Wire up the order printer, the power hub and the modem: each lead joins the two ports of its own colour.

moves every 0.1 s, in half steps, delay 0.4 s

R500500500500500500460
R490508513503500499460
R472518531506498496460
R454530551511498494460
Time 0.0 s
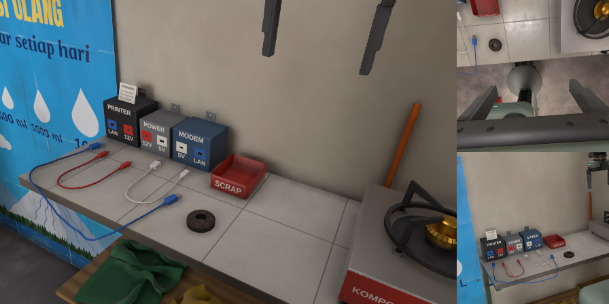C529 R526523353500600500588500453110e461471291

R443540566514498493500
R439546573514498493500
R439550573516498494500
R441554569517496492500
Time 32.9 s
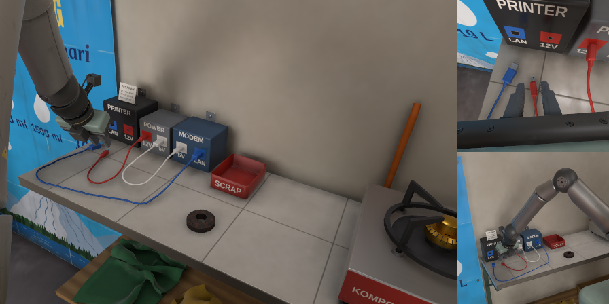C529 R426607445513582556598500478024e436498347

hold
R500500500500500500476
hold
hold
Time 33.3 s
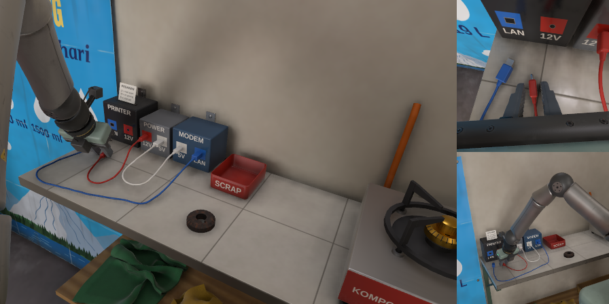C529 R426614445513582555597500477024e434502350

hold
hold
hold
R500486500
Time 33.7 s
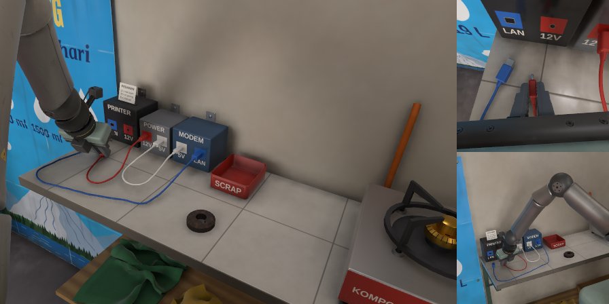C529 R426614445513582555597500477011e434502350

R502470501500502500500
R506464505500512500500
R515464511499522502500
R521468516499526502500
R526476521500526500500
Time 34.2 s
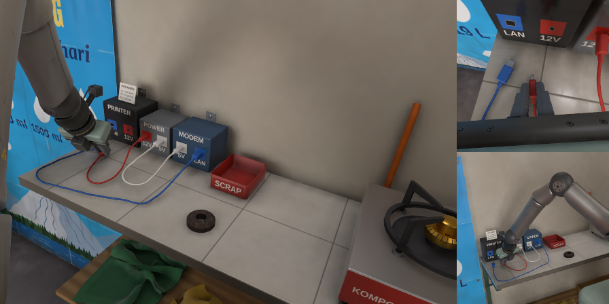C529 R426612445513582555597500477011e434501349

R525488527500520500500
R526494530500514500500
R519498525500508500500
R509498518
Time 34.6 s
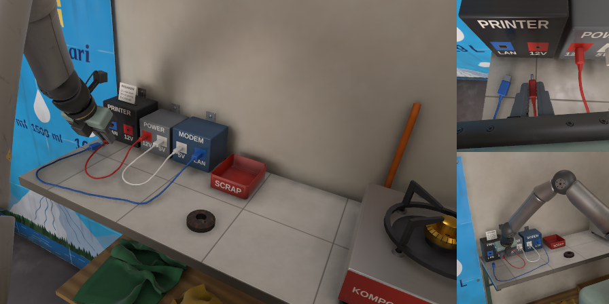C529 R429605447520582553593500464011e437500348

R505498509
hold
hold
hold
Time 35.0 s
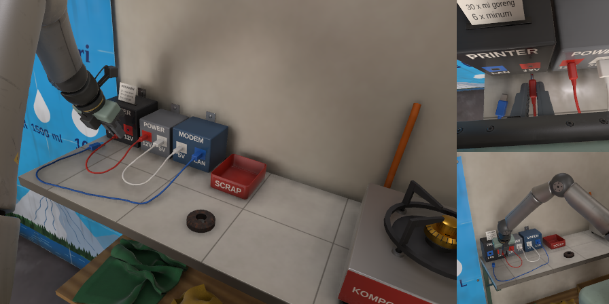C529 R435603453526583550588500453011e438503352

hold
R501500503
R502500505501500498500
R503500508
R504500511
R506500511
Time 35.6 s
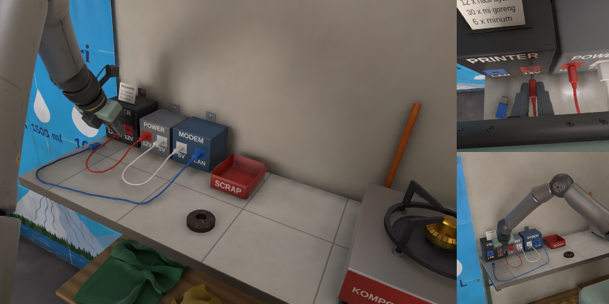C529 R435603454526583550588500453011e439504352

R507500510502500501500
R507500510
R507500512
R508500515
